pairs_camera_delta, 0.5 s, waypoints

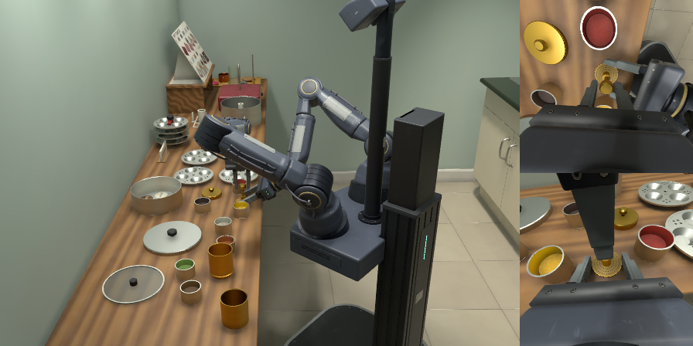R -58 94 1961, -84 44 31, 10 -43 90, 56. L -64 45 1937, 4 90 43, 100 -1 -6, 33. Base. Camera 949, -3 -90 -43

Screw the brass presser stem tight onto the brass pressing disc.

R: position x=+0 y=+0 z=+0 grip=-11 | L: position x=+0 y=+0 z=+0 rotation rx=-0.7 ry=-16.6 rz=-7.7 grip=+1 | base forward=+0 left=+0 turn_left=+0.0
